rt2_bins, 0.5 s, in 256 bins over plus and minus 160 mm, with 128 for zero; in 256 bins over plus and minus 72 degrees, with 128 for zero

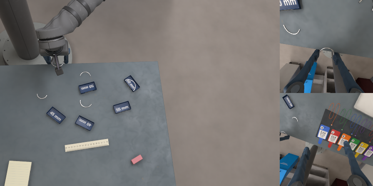R 420 -341 206, 0 0 -100, 2 -100 0, 124. L 465 -13 5, -15 9 -99, -51 -86 0, 51. Camera 982 -226 1110, -18 34 -92, 60 78 17

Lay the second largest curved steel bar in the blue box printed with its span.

0 128 128 128 128 128 128 0 131 127 149 128 128 128 159
